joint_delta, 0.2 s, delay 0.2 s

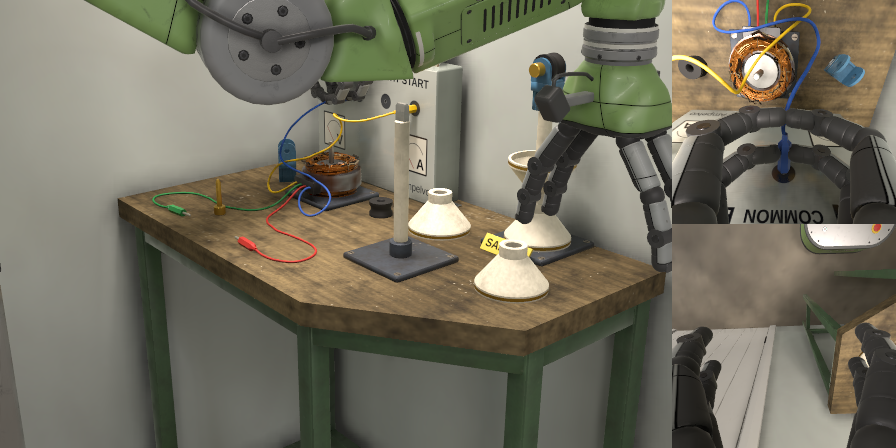R joints 23 -35 81 63 126 140 13, 403 -335 175, 0 0 -100, 0 100 0, 126, tips 18 -74 147, 18 74 147, -18 74 147, -18 -74 147. L joints 16 42 1 59 135 127 30, 621 349 142, 0 0 -100, -2 100 0, 0, tips 18 7 131, 18 -5 131, -18 -10 129, -18 11 130. Torso joints 804. Base. Camera -228 -788 451, 56 75 -34, 80 -60 -1

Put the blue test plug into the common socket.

R498508497494499500502500 L497538481457524460528501t501479482i500531471m500529476r500469474 B500500500
